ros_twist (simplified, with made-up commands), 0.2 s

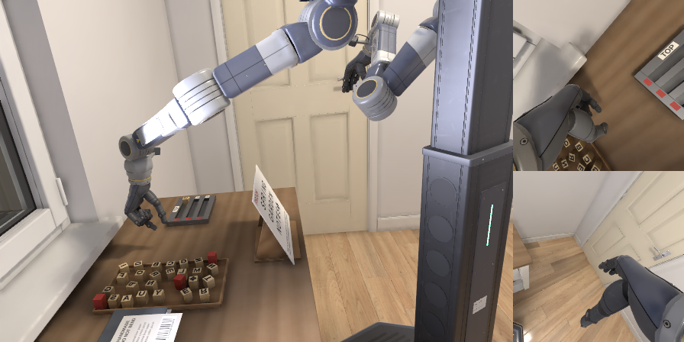R 422 -165 335, 0 0 -100, 100 0 0, 96, tips 15 -12 123, 21 106 124, 4 106 125, -13 107 122, -28 104 102. L 402 587 78, -30 -39 -87, -53 -69 50, 13, tips 15 -27 124, 15 -67 126, 7 -43 74, -10 -40 66, -21 -39 60. Base. Camera -587 724 550, 85 -40 -34, -46 -88 -10

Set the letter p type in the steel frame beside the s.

right_twist: {linear: {x: -0.002, y: 0.000, z: 0.001}, angular: {x: 0.00, y: 0.00, z: 0.00}}
right_gripper: {position: 0.096}
right_thumb: {thumb_x: 0.000, thumb_y: 0.000, thumb_z: 0.000}
right_index: {index_x: 0.000, index_y: 0.000, index_z: 0.000}
right_middle: {middle_x: 0.000, middle_y: 0.000, middle_z: 0.000}
right_ring: {ring_x: 0.000, ring_y: 0.000, ring_z: 0.000}
right_little: {little_x: 0.000, little_y: 0.000, little_z: 0.000}
left_twist: {linear: {x: -0.233, y: 0.142, z: 0.001}, angular: {x: 0.33, y: -0.25, z: -0.17}}
left_gripper: {position: 0.013}
left_thumb: {thumb_x: 0.000, thumb_y: 0.000, thumb_z: 0.000}
left_index: {index_x: 0.000, index_y: 0.000, index_z: 0.000}
left_middle: {middle_x: 0.000, middle_y: 0.000, middle_z: 0.000}
left_ring: {ring_x: 0.000, ring_y: 0.000, ring_z: 0.000}
left_little: {little_x: 0.000, little_y: 0.000, little_z: 0.000}
cmd_vel: {linear: {x: 0.000, y: 0.000}, angular: {z: 0.00}}
